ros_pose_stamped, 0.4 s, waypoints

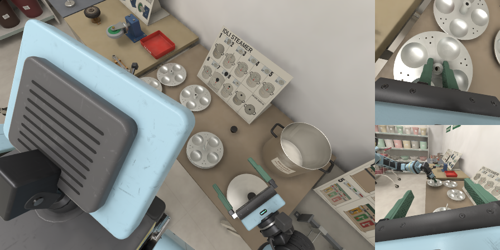R 354 -272 352, 39 92 -7, 89 -36 28, 110. L 590 302 58, 57 3 -82, 6 -100 0, 20. Base. Camera 207 -203 852, 36 22 -91, 55 -83 2
right_pose: {position: {x: 0.3535, y: -0.2724, z: 0.3520}, orientation: {x: -0.547, y: -0.485, z: -0.617, w: 0.291}}
right_gripper: {position: 0.1100}
left_pose: {position: {x: 0.5895, y: 0.3019, z: 0.0577}, orientation: {x: -0.953, y: -0.029, z: -0.301, w: 0.008}}
left_gripper: {position: 0.0198}
base: {forward: 0.0000, left: 0.0000, turn_left: 0.000}

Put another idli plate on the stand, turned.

right_pose: {position: {x: 0.3534, y: -0.2726, z: 0.3518}, orientation: {x: -0.547, y: -0.485, z: -0.617, w: 0.291}}
left_pose: {position: {x: 0.5696, y: 0.2178, z: 0.1095}, orientation: {x: -0.952, y: 0.053, z: -0.301, w: -0.018}}
left_gripper: {position: 0.0099}
base: {forward: 0.0000, left: 0.0002, turn_left: 0.000}
